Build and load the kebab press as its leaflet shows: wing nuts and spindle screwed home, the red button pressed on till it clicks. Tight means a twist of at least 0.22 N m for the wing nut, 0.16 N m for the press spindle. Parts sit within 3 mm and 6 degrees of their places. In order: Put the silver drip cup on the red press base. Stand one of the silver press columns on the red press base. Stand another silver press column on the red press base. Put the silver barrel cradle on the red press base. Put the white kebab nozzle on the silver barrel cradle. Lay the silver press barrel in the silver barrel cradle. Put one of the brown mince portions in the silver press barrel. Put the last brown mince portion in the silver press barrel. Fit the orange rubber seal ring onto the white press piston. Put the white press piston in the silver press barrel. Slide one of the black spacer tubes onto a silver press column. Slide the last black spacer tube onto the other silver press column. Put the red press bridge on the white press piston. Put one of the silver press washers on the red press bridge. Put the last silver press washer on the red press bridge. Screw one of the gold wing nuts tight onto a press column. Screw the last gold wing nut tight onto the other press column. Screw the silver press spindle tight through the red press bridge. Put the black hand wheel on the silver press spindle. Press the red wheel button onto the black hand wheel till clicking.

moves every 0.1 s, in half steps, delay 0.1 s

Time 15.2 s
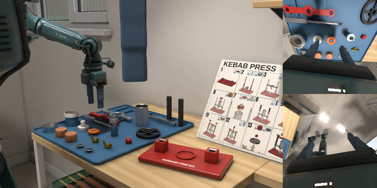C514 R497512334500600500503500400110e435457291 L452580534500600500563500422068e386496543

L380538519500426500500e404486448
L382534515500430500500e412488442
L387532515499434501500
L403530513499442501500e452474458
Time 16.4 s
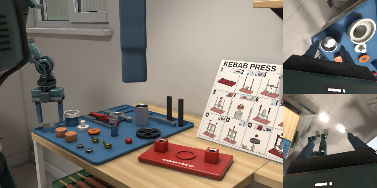C514 R497512334500600500503500400110e435457291 L410596540501600500600499499068e362485528

L500502500
hold
L500500500
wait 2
L498506496499498501500
L497512492
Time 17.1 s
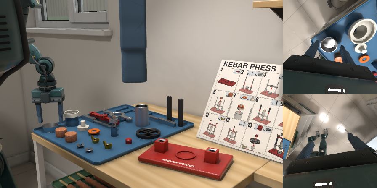C514 R497512334500600500503500400110e435457291 L410596540501600500600499499068e362485528

L497520492499500501500
L498522496
L500518497
L500512500
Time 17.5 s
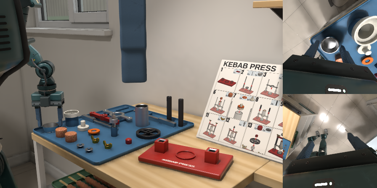C514 R497512334500600500503500400110e435457291 L409600538500600499600500500068e363487530

L500506500
L500502500
hold
L500500500500500500481
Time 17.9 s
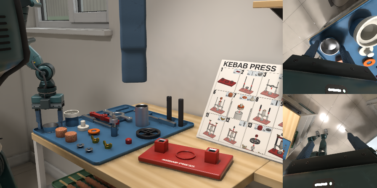C514 R497512334500600500503500400110e435457291 L409602538499600499600501500068e364488530

hold
hold
hold
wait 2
L500486500
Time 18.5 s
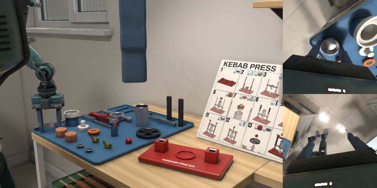C514 R497512334500600500503500400110e435457291 L409602538499600499600501500057e364488530

L500466500
L500438503
L504412507e473454464
L516400509499502501500e478454465
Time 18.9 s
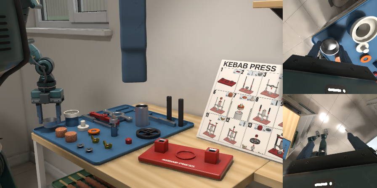C514 R497512334500600500503500400110e435457291 L410594539500600499600500500057e362483527

L533400509499504501500e489464476
L555420508500508500500
L575446505500510500500
L598474501500512500500
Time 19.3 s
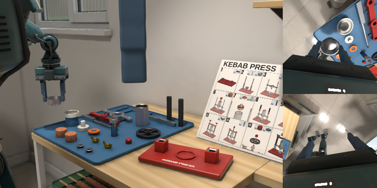C514 R497512333500600500503500400110e435457291 L417574541499600499600501497057e359475523

L613494497500514500500e576534569
L621504488499516499500e584544568
L622506478500518497500e594546561
L618508465501518499500e599546552
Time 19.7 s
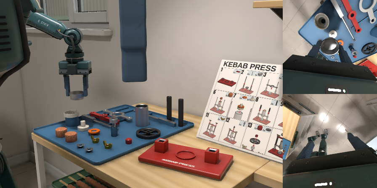C514 R497512334500600500503500400110e435457291 L443571539499600498599501484057e380484539

L615510454501518499500
L607510445501518499500
L603508438501520499500
L598508431499520499500
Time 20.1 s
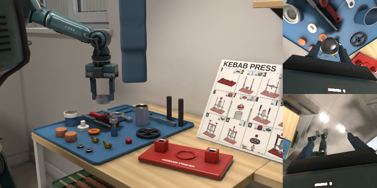C514 R497512334500600500503500400110e435457291 L465573530499600500596501472057e398491546

L597510424499518499500
L592508419500518500500
L590508417501520499500
L589508414500520497500e610536471
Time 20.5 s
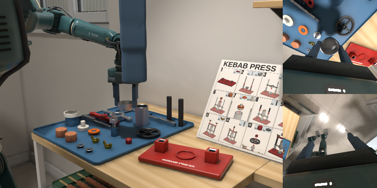C514 R497512334500600500503500400110e435457291 L486575514498600499591501458057e422502546

L588508413499518499500e611528461
L585508413500518500500
L585510413501518499500
L585508413500518497500
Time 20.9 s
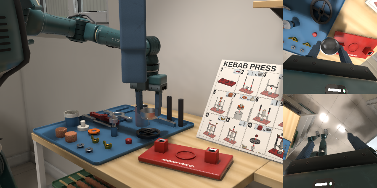C514 R497512334500600500503500400110e435457291 L508578493499600500583501444057e452511534

L582510416499518499500
L574522427500516500500
L562538440500514500500
L541550459500510497500
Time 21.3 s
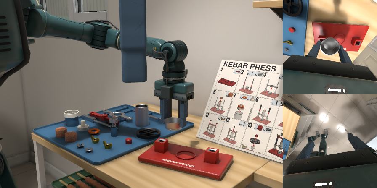C514 R497512333500600500503500400110e435457291 L525582476498600500575501434057e469516518

L522556477
L510546490499502499500
L503532497
L501520501
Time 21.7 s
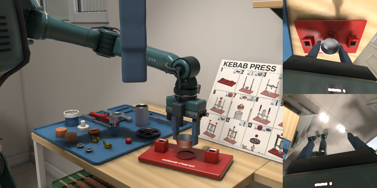C514 R497512334500600500503500400110e435457291 L530591471499600500573500431057e471520514

L500514500
L500508500
L500504500
L500502500
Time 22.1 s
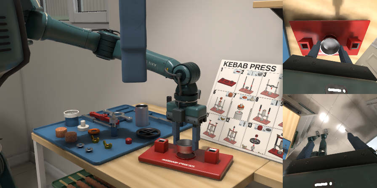C514 R497512334500600500503500400110e435457291 L530595471499600500573500431057e471521513

hold
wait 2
L500502500
L500508500501500501500
L500512500
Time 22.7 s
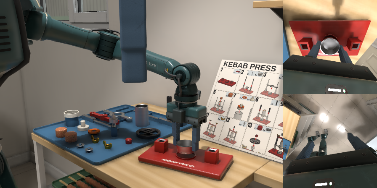C514 R497512334500600500503500400110e435457291 L530595471499600500573500431057e471522512

L499512501503500500500
L499510501
L500510500
L500512500
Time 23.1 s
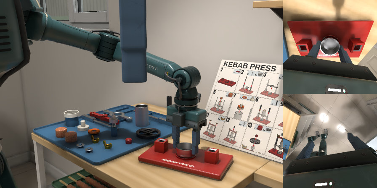C514 R497512334500600500503500400110e435457291 L530598471499600501572501431057e471523511

hold
L499504499
hold
hold
L500504500500500500515
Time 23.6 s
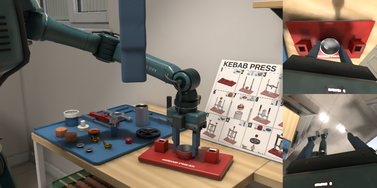C514 R497512334500600500503500400110e435457291 L530599471499600501573501431057e471523511

L500504500500500500513
hold
hold
hold
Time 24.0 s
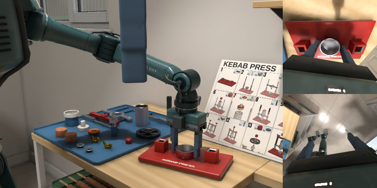C514 R497512334500600500503500400110e435457291 L530599471499600501573501431070e471523511

hold
L500484500
L499468501
L497456509499496499500
L496454521499490499460
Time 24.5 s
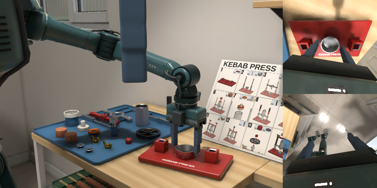C514 R497512334500600500503500400110e435457291 L530595471499600501573501431070e471522512

L491462544494480497460
L486476570491468495460
L481482593488456492466
L478480608486448492500e424478572
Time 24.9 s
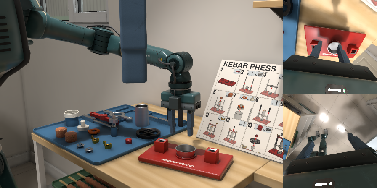C514 R497512334500600500503500400110e435457291 L527587483503600496584495446045e465518521

L476480615483446492500e420474567
L475480614481446493500
L475480614480446495500
L476478612480448498500
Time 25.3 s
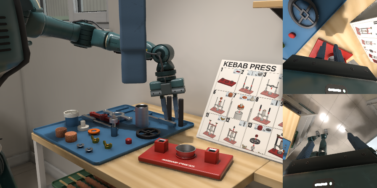C514 R497512334500600500503500400110e435457291 L522583508512598487598486486024e448513536

L476480615479448499500
L476480615476448499500
L474480615475448501500
L475480611476450502500
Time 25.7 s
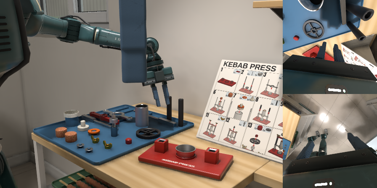C514 R497512334500600500503500400110e435457291 L516578536522594476593487533024e432508543

L478494605476454502500
L479512598477456503500
L484536581480464503500
L488556560486474503500
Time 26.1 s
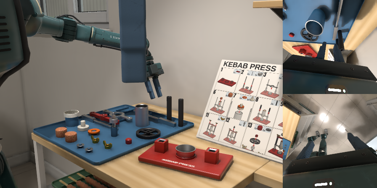C514 R497512334500600500503500400110e435457291 L512578556529591469579496561024e430508544

L493566534492484503500
L496562519496492502500
L499548507
L500534503500498500500
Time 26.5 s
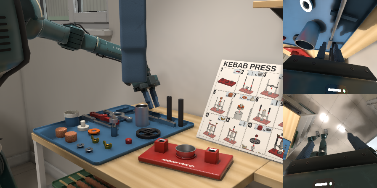C514 R497512334500600500503500400110e435457291 L510591563531589466572501569024e436515541

L500520500
L500512500
L500508500
hold
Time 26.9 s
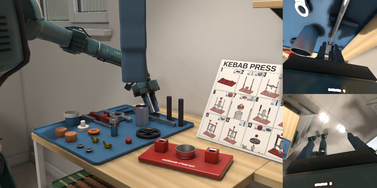C514 R497512334500600500503500400110e435457291 L510595563531589467572501569024e438519539

L500502500
hold
L500502500
hold
L500500500
hold
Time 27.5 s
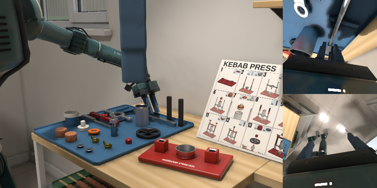C514 R497512334500600500503500400110e435457291 L510596563531589467572501569024e438519539

L500500500
L501508501
L501516501501500499500
L501524501
L501528501
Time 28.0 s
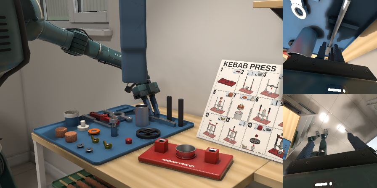C514 R497512334500600500503500400110e435457291 L511598563531589467572500569024e439520538

L501524501
L500516500
hold
L500502500
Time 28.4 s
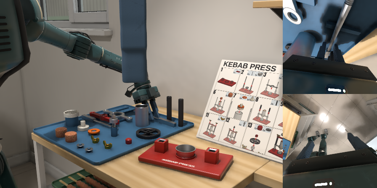C514 R497512334500600500503500400110e435457291 L511603563531589467572500569024e442523536

L500500500500500500476
hold
hold
hold
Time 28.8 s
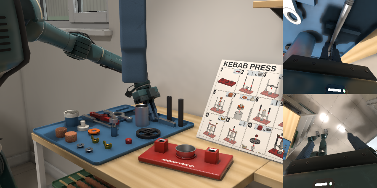C514 R497512334500600500503500400110e435457291 L511603563532589467572500569010e442523536

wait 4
L499500501
hold
hold
hold
L500486500
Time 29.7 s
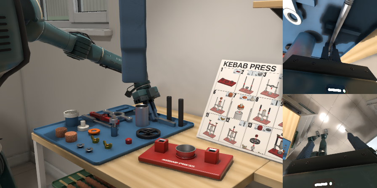C514 R497512334500600500503500400110e435457291 L511603563532589467572500569009e442523536

L500466500
L504434496503504497500
L505410489504510493500
L512408470505522486500
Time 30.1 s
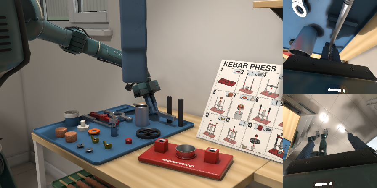C514 R497512334500600500503500400110e435457291 L511593563532589468573498568009e438519539

L517422450509534479500
L526442431515544470500
L530462418519554465500
L533474410522558463500
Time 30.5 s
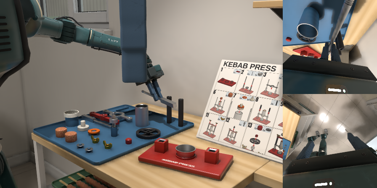C514 R497512334500600500503500400110e435457291 L516578548539586466589475538009e427509544

L533478410524558460500
L533480410527558460500e496492502
L533480410528556458500
L534480408528554458500
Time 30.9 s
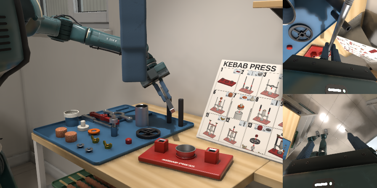C514 R497512334500600500503500400110e435457291 L523574531547581464586448496009e426508545

L533482407530554460500
L533480410533552459500
L533480410534552458500
L533478410536550457500
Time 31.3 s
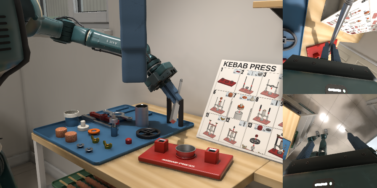C514 R497512334500600500503500400110e435457291 L530571511556574462555433451009e428509544

L533478410536548457500
L531480409537546458500
L531480409540544458500
L533480410541544456500e543516480
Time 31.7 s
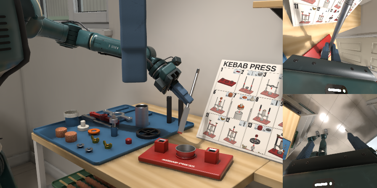C514 R497512334500600500503500400110e435457291 L537567490564566460510442419009e434514542

L533480410543542458500
L530480413543540458500
L527482419540536461500
L522484433534528466500
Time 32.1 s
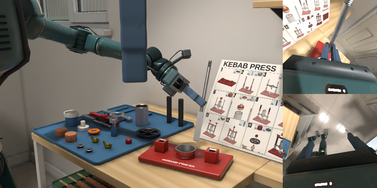C514 R497512334500600500503500400110e435457291 L545562469571556458463479409009e446519535

L520488447528522474500
L512498464518514481500
L506506479511508488500
L503512491505504494500
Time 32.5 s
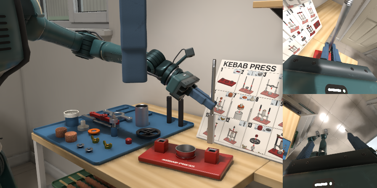C514 R497512334500600500503500400110e435457291 L548562460575552458451500413009e451523531

L503510497
L500508497
hold
L499500501
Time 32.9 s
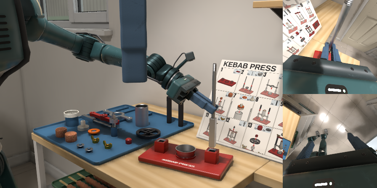C514 R497512334500600500503500400110e435457291 L548564459575551458450501413009e451524530

L499500501
hold
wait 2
L500502500
L500506500
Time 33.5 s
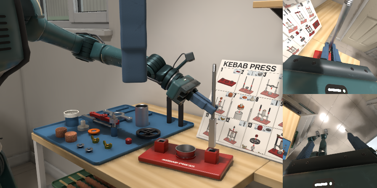C514 R497512334500600500503500400110e435457291 L548564459575551458450501413009e451525530

L500508500500502500500
L500510500
L500510503
L499510501
